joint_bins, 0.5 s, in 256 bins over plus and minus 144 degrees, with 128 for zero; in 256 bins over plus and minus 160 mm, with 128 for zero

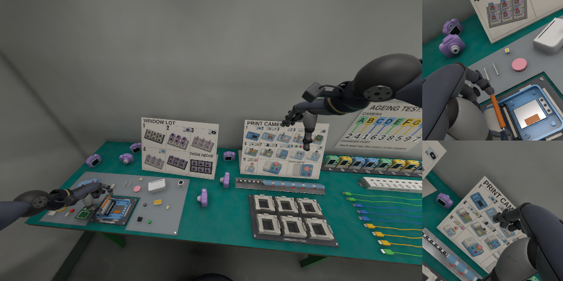R joints -4 119 20 126 95 -58 50, 449 -308 387, 0 0 -100, 100 0 0, 96, tips 15 -12 123, 21 106 124, 4 106 125, -13 107 122, -28 104 102. L joints 74 83 -106 98 100 -21 -3, 476 412 65, -4 -21 -98, -98 20 -1, 39, tips 15 -9 124, 15 -82 125, 7 -45 62, -10 -42 56, -22 -42 51. Torso joints 740. Base. Camera 133 -10 656, 76 -8 -65, -11 -99 0

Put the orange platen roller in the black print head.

128 128 128 128 128 128 128 255 128 128 128 128 128 128 128 128 128 128 128 128 128 128 128 126 128 127 128 128 130 128 64 128 128 128 128 128 128 128 128 128 128 128 128 128 128 128 128 128 128 128
